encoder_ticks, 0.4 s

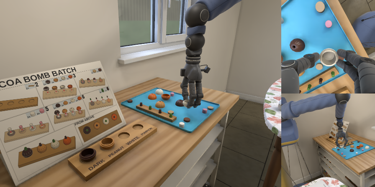R joints 103 33 -124 117 -62 -2 15, 647 -159 79, 1 0 -100, -91 42 -1, 44, tips 0 -34 177, 15 32 178, -15 33 178. Torso joints 767. Base. Camera 173 449 415, 76 -54 -37, -58 -81 -1
3225,2426,637,3383,1345,2020,2224,44,0,-34,177,15,32,178,-15,33,178,767,0,0,2048

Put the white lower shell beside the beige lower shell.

3233,2334,684,3358,1322,2064,2300,29,0,-29,176,15,30,178,-15,30,178,768,0,0,2048
